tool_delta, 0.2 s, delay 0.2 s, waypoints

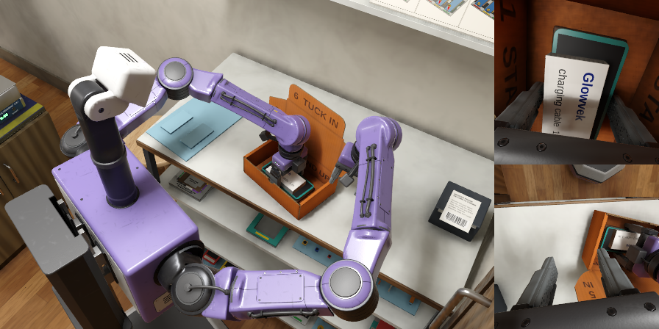R 244 935 715, -15 98 14, -89 -20 41, 56. L 119 1113 867, 0 100 0, 75 0 66, 88. Base. Camera 1131, 0 77 64, 100 0 0

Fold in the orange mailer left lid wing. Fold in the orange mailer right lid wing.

R489513491504502477500 L502497450500500500497 B500500500
